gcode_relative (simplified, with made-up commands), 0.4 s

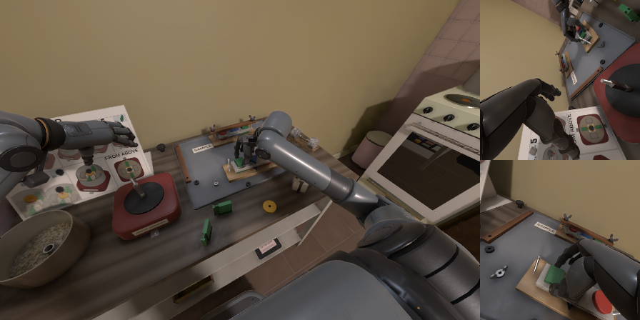R 531 -225 68, -3 24 -97, 100 -4 -4, 19, tips 16 22 124, 26 69 125, 6 44 66, -13 42 59. L 600 158 196, 51 10 -86, -31 95 -8, 96, tips 17 13 122, 29 -106 123, 6 -107 125, -18 -107 121. Base. Camera 125 -34 507, 65 -29 -70, -41 -91 0

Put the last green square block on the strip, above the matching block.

T1 G91 G1 X0.8 Y0.6 Z-3.0 A1.4 B-1.1 C-3.0 S3.4
